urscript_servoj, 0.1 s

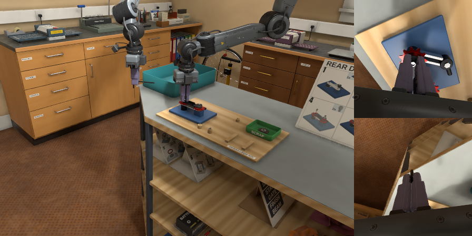R joints 51 31 -77 67 -67 -26 -4, 490 -225 992, 0 0 -100, -85 -52 0, 4. L joints 8 -8 -39 69 5 -80 90, 380 -39 939, 0 0 -100, -83 56 0, 9. Torso joints 728. Base. Camera 1254 640 1409, -69 -56 -46, -65 76 4
servoj([0.8884, 0.5379, -1.3518, 1.1705, -1.1711, -0.4542, -0.0772]) # right
rq_move(243) # right
servoj([0.1337, -0.1353, -0.6846, 1.2015, 0.0949, -1.3904, 1.5727]) # left
rq_move(230) # left
set_torso([0.728])
set_base([0.000, 0.000, 0.0000])

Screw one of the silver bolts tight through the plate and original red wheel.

servoj([0.8895, 0.5395, -1.3509, 1.1736, -1.1741, -0.4544, -0.0751]) # right
rq_move(255) # right
servoj([0.1688, -0.0982, -0.6891, 1.1997, -0.1897, -1.3905, 1.3452]) # left
rq_move(244) # left
set_torso([0.727])
